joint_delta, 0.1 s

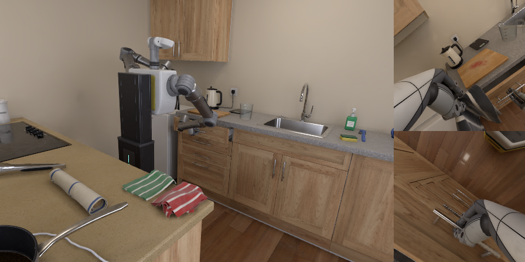R joints 49 12 -90 83 0 -77 -78, 641 59 798, 99 0 -10, -10 0 -99, 0, tips 18 49 132, 24 58 136, 6 51 133, -12 56 132. L joints 114 88 -111 140 63 -59 84, 554 268 1163, 0 0 -100, -100 0 0, 0, tips 17 -42 133, 25 -57 135, 6 -57 135, -11 -52 132. Torso joints 769. Base. Camera -1025 -1183 1400, 77 58 -28, 61 -79 4

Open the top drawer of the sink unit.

R483504491536483467509500t503528485i497479490m500495496r500497499 Lt501489496i498507497m500504498r500500500 B500500500
